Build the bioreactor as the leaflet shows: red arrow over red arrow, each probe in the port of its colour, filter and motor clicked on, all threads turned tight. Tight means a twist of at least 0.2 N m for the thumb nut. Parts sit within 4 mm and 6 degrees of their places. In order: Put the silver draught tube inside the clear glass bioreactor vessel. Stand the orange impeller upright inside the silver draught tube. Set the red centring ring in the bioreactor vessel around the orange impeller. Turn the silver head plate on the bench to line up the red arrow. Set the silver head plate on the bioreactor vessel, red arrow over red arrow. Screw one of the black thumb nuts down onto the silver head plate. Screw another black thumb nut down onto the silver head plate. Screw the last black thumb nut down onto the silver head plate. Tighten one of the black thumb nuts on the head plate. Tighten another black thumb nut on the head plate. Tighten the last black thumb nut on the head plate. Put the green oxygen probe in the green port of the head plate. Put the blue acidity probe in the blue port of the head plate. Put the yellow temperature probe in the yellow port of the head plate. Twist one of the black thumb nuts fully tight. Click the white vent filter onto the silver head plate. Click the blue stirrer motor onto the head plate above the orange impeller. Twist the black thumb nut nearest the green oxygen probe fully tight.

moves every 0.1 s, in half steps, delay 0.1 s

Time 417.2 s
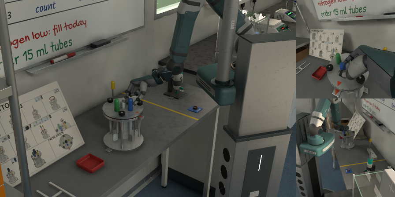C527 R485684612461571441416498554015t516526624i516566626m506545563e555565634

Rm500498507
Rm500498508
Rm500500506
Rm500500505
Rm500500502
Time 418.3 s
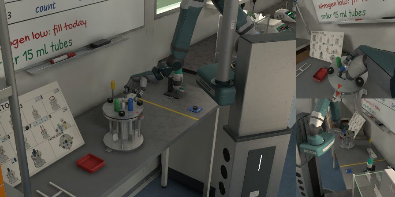C527 R485678614460571442417498555020t515522624i516571626m506543574e560561635

R468494596500522500500
R466506605500524500500
R467512609500524500500
R469516608500524500500
R469518608500524500500
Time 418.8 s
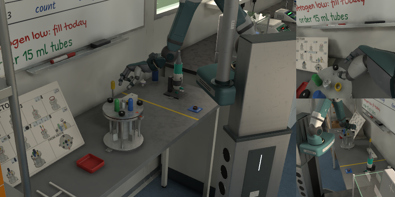C527 R477676637450571450428499570020t515522624i516571626m506543574e560560644

R467520609500522500500
R466520607500522500500
R468522606500520500500
R469524608500520500500
R470526606500518500500
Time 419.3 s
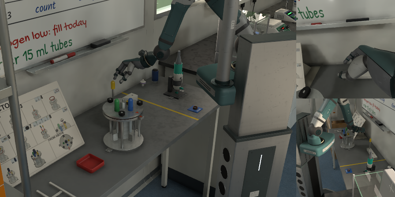C527 R468681664442571460443500582020t515522624i516571626m506543574e553566655

R471530602500518500500
R476532584500514500500
R484534562500510500500
R493524536500506500500
hold
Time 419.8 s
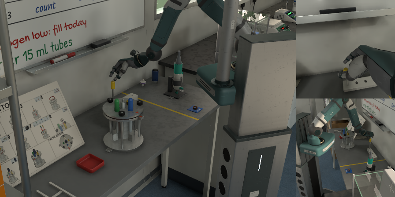C527 R461689686437571467454500589020t515522624i516571626m506543574e547576665

R501502506
hold
hold
R500510500
R500524500
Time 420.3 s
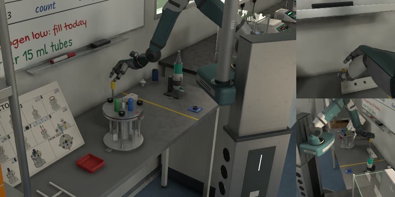C527 R461691688437571468455500590020t515522624i516571626m506543574e546577666

R500536500
R500540500
R502528500
R502512500
hold
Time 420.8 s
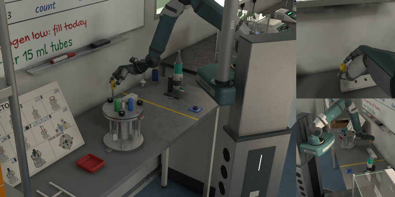C527 R461698688437571468455500589020t515522624i516571626m506543574e542583668

hold
Rt500503500i500497500
Rt500505500i500494500
Rt500505500
Rt500504500i500494500
Rt500504500i500494500
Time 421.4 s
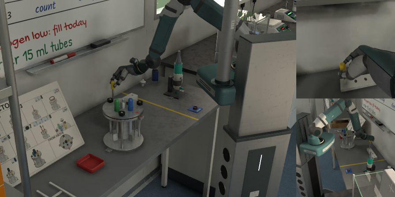C527 R461699688437571468455500590014t515526624i516567626m506543574e542583668

Rt500504500i500494500
Rt500504500i500494500
Rt500501500i500497499
Rt500506498i501493497m500500499
R500500500t501511497i502488496m500500497
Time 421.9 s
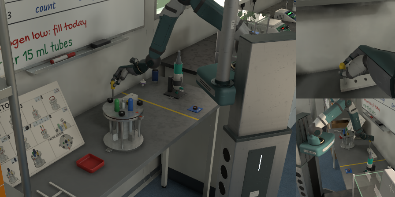C527 R461699688437571468455500590009t516529625i515561626m506543574e542583668

Rt501513496i502487496
Rt501513496m500500497
Rt501514496i502487496m500500497
Rm500500497
Rm500500497
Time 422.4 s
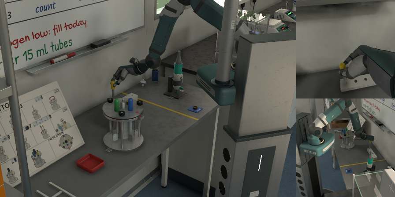C527 R461699688437571468455500590007t515530624i516560626m506544571e542583668

R500498500
R500482500m500500497
R500460500
R503434493
R507414484500498500500m500500497
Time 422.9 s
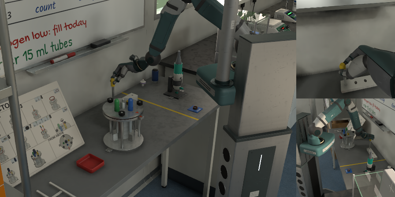C527 R461694688437571468455500590007t515530624i516560626m507544566e544580667

R513408465500494500500
R521414443500490500500
R526424425500488500500m500501498
R528432417500486500500
R529438413500484500500
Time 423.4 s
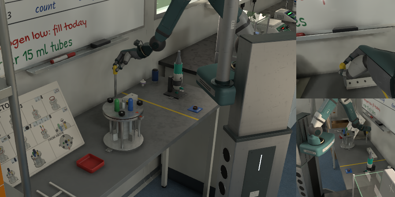C527 R466672675439571464449500586007t515530624i516560626m507544563e557564659

R531442410500484500500
R532446406500482498500
R532448404500482498500
R531452402500480500500
R533454400498480500500
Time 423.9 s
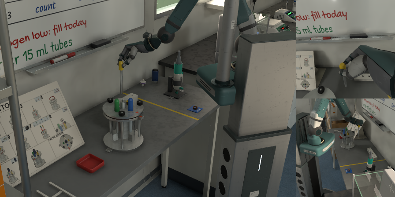C527 R474658653445571456437500578008t515530624i516560626m507545562e573553649

R533460400498480500500
R533464402500478500500
R528478415500480500500
R519494433500486498500
R512504459498492498500
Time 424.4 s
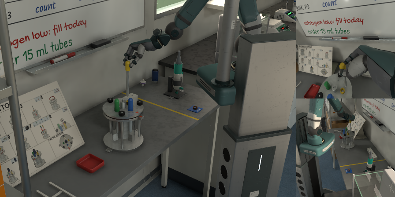C527 R482650630453571447425500566008t515530624i516560626m507545562e586548643

R504504481
hold
R499500496500498500500
R500500498
hold
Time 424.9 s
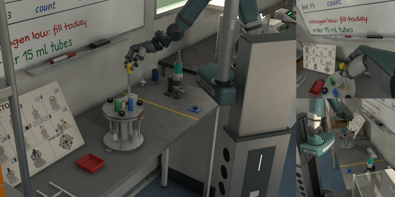C527 R483651626455571446423501564008t515530624i516560626m507545562e587548642

R500514502
R500536502
R500560500
R500574500
R500578500
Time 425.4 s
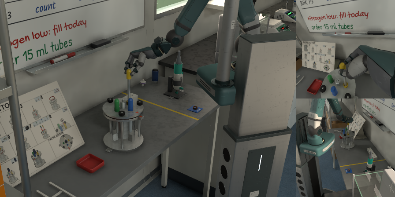C527 R483659626455571446423500564008t515530624i516560626m507545562e580550641

R500578502
R500578502
R500576502t503513497
R500564502
R502548502
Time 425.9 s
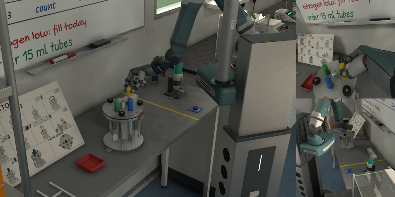C527 R483677626455571446423500564008t515530624i516560626m507545562e561560640

R502528502500500500500
hold
hold
hold
R500500500
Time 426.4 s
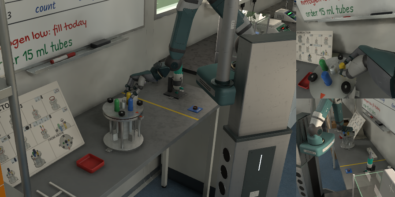C527 R483684626455571446423500564008t516530624i516560626m507545562e555564640

Rt501512497i502488496
Rt500505499i500495499
Rt500499500i500501500
Rt500497500i500503500
Rt500496500i500504500
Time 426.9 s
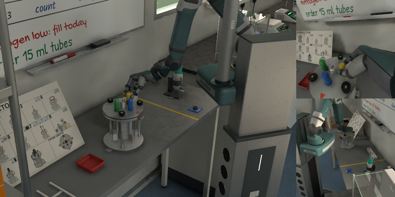C527 R483684626455571446423500564009t516529625i516561626m507545562e555564640

Rt500494500i500508500m500500502
Rt499496500m500499507
Rt499499500i499504500m500499509
Rm500498508
Rm500500502
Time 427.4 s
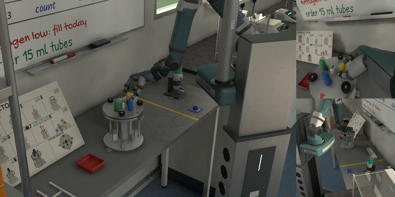C527 R483684626455571446423500564018t515524625i515569626m507544570e555564640

Rm500500502
Rm499500502
hold
Rt500499500i500501500m500500502
R500482500
R500460500m500501501
R498444500506496501500
R494444499516490501500
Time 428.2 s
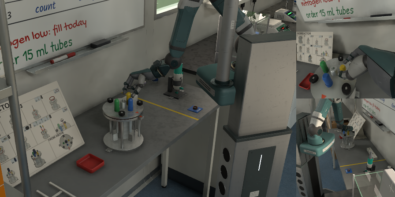C527 R483681626455571446423500564018t515524625i515571626m507543574e558562640

R487458498524482499500
R483474497531478500500
R483488497531478500500
R483492497531476500500
R485494499533476500500
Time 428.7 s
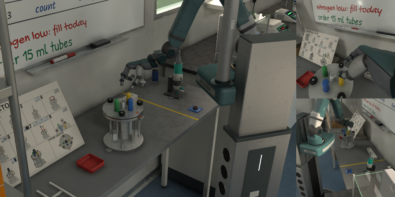C527 R480672627463581456415488551019t515523625i515571626m506544574e566556640

R484494499533476502500
R484496499531476502500
R483498497531476500500
R485500497531476500500
R485500497531474500500
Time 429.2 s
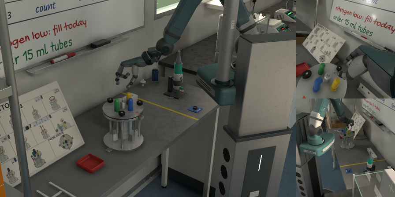C527 R476671627470592473406477527019t515523625i515571626m506544574e566556640

R485500497531474500500
R485500497531474500500
R487502496531474502500
R487504496531474502500
R485506497531474502500
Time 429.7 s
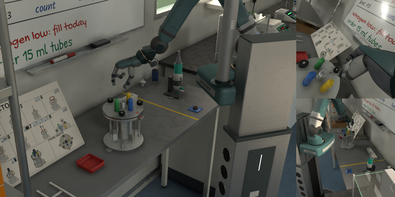C527 R473672627474596493404474498019t515523625i515571626m506544574e565557639

R485506497529476500500
R487506496529476500500
R487506498529474502500
R487510498531474502500
R487512498531474502500
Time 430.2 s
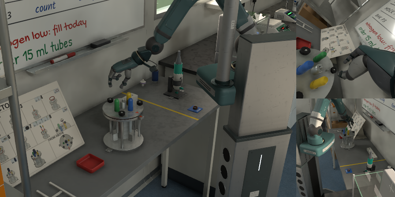C527 R469673627472595513408477469019t515523625i515571626m506544574e562559638

R487512496529474500500
R487514496529474500500
R487518496529474502500
R487522498529474502500
R487532498529474502500
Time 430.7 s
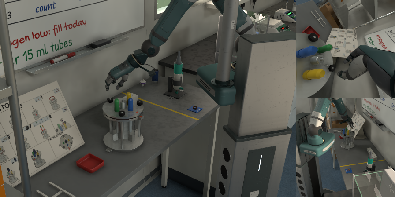C527 R465677627466589530418488444019t515523625i515571626m506544574e558562637

R487544498529474502500
R492554500521480502500
R496558499511490502500
R500542500
R502520500
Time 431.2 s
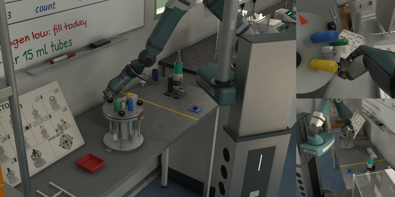C527 R462688627458581541430500429019t515523625i515571626m506544574e550569635

R502502500500500500500
hold
hold
hold
Rt500506500i500492500
hold
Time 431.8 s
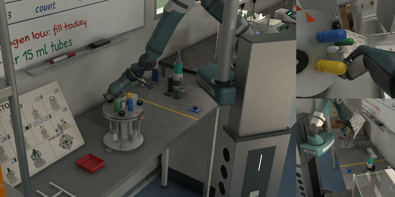C527 R462690627458581541430500429018t515524625i515571626m506544574e548570635

Ri501492499
R500500500t500505499i501494498
Rt501513496i502487495m500500497
Rt502522493i503480493
Rt502526491i504476491m500500497
Rt503529489i505473488m500500497
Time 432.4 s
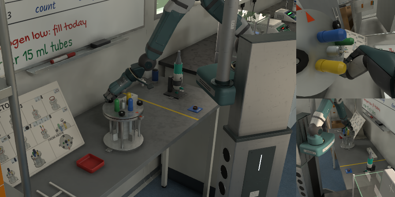C527 R462690628458581541430500429011t516528624i515563625m506544572e548571635

Rt502530488i505471487m500500497
Rm500500497
Rt502529489i505472488m500500497
R500500498500500498500t502527490i504473489m500500497
R500500500497504495500
R498498500492510491500t501525491i503475490m500500497
R498500500485516487500
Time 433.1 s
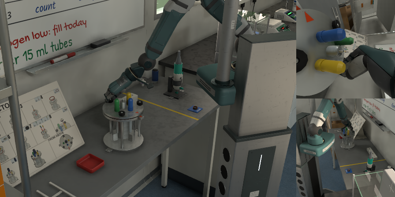C527 R462690628460582541429500430010t517529624i518564626m506544566e548570635

R498498500482520483500t501524492i502476490m500500497
R496498503480522484500t502523492i504477491m500501498
R495498503481524485500
R496498503481524487500t504523492
R497498505481524487500
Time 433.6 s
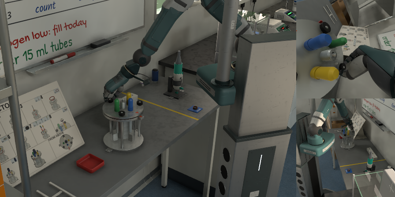C527 R462690628477592533418500443011t513528624i515563625m506545563e548570636

R497498505486520491500t507524492
R499498504489514494500
R501498504495508497500t508526491
hold
hold
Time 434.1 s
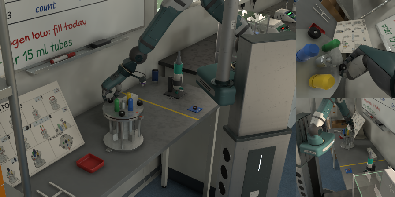C527 R462690627488596525410500455011t511528624i515562625m506545563e548570636

Rt515525491
Rt517525491
Rt516525491
Rt514525491
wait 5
R501500506496508499500
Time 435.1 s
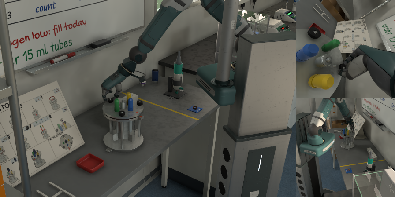C527 R462690627488596525411501455011t517527624i515562625m506545563e548570636

R499500506491512498500
R499500506489518496500
R499500506487520494500
R499500506487518494500
R499500506489516496500
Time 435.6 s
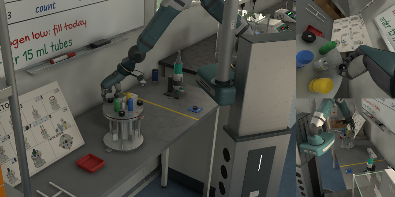C527 R462690627493598518406500465011t517527624i515562625m506545563e548571637

hold
R501500506
hold
hold
R501500506496506499500
R501500506493512497500
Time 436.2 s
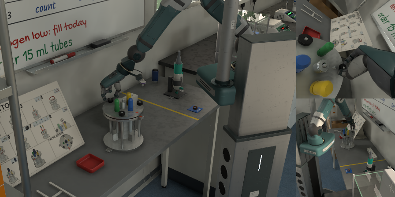C527 R462690628495599515405500470011t517527624i515562625m506545563e548571637

R499500506489516498500
R500500508487518496500
R500500510489518498500t502521493
R502498510491514498500t496518494
R504500509494510499500t488505499i504482493
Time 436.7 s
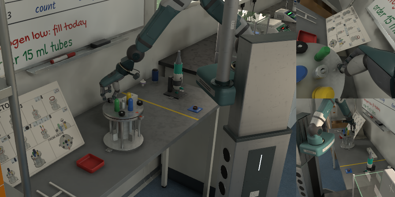C527 R461690627499600507402500482000t529541620i516559624m506545563e548571638

R504500511t486503499i503483493
Rt486502499
Rt486502499i501485494
R504498511
R504490511
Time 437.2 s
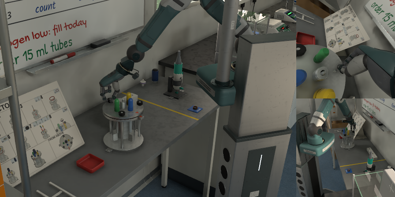C527 R461690627499600505401500485000t528539621i516559624m506545563e548571638

R504482511
R504470511
R504462511
R506472509
Rt501502499
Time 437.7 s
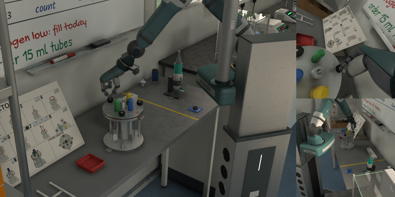C527 R462685629499600505401500486000t518539621i518550621m506545563e550569638

R499502494t503502499
hold
R502498500
hold
hold
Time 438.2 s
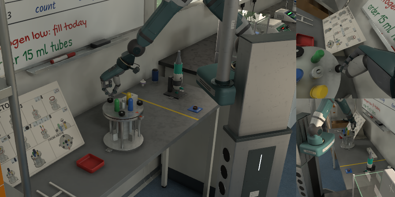C527 R462685628499600505401500486000t521538621i518549620m506545563e551568638

R500498500
R503498504
hold
hold
hold
